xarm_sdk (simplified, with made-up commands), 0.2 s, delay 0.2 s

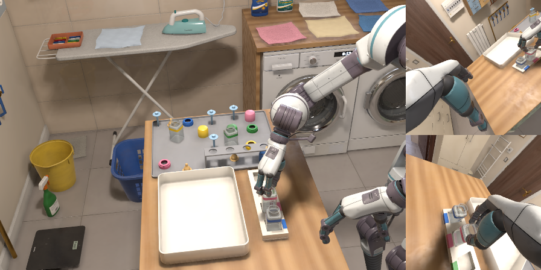R 589 -91 131, 4 -5 -100, 87 49 1, 32, tips 23 31 153, 34 82 155, 9 84 155. L 599 354 352, 1 0 -100, -87 50 0, 119, tips 21 14 152, 30 -130 154, 6 -130 154. Base. Camera 1194 942 1268, -27 -75 -60, -92 38 -6
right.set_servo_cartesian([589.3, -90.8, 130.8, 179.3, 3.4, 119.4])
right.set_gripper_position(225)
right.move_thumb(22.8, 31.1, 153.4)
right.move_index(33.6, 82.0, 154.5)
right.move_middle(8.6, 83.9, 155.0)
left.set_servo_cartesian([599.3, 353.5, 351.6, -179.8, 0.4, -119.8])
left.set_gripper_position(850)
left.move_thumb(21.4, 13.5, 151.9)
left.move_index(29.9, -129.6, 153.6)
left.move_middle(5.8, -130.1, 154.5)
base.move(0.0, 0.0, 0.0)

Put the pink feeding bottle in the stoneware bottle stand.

right.set_servo_cartesian([590.1, -90.6, 111.2, 179.3, 3.3, 119.6])
right.set_gripper_position(121)
right.move_thumb(24.7, 47.3, 150.0)
right.move_index(32.9, 74.7, 152.7)
right.move_middle(8.4, 73.5, 151.0)
left.set_servo_cartesian([599.3, 353.4, 351.9, -179.8, 0.4, -119.9])
base.move(0.0, 0.1, 0.0)
